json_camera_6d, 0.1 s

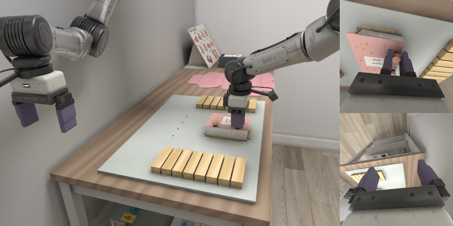R -256 17 544, 6 91 40, -94 -9 34, 94. L 224 30 851, 5 91 40, -37 39 -84, 20. Base. Camera 1224, -6 -91 -40
{"right": {"position": [-0.256, 0.017, 0.544], "rotation": [-0.343, 0.394, -0.853, -0.938, -0.090, 0.336], "gripper": 0.094}, "left": {"position": [0.224, 0.030, 0.851], "rotation": [0.927, 0.102, -0.360, -0.371, 0.390, -0.843], "gripper": 0.020}, "base": [0.000, 0.000, 0.000]}

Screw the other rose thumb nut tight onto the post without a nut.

{"right": {"position": [-0.256, 0.017, 0.544], "rotation": [-0.343, 0.394, -0.852, -0.938, -0.090, 0.336], "gripper": 0.094}, "left": {"position": [0.223, 0.033, 0.851], "rotation": [0.733, 0.228, -0.641, -0.678, 0.329, -0.658], "gripper": 0.000}, "base": [0.000, 0.000, 0.000]}
